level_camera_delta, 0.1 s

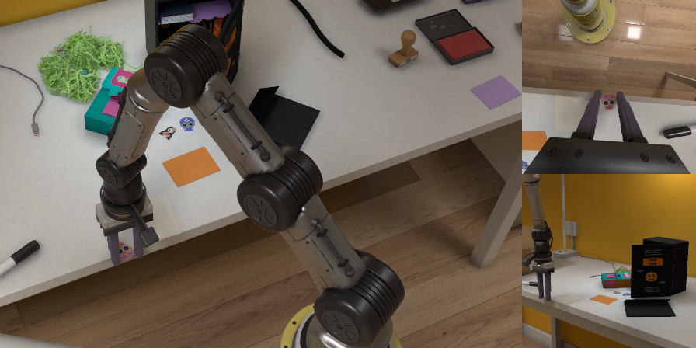R -123 1228 804, 0 100 0, -89 0 -45, 28. Camera 1238, 6 78 63, 100 -8 0

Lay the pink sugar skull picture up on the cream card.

R500497500500500500497
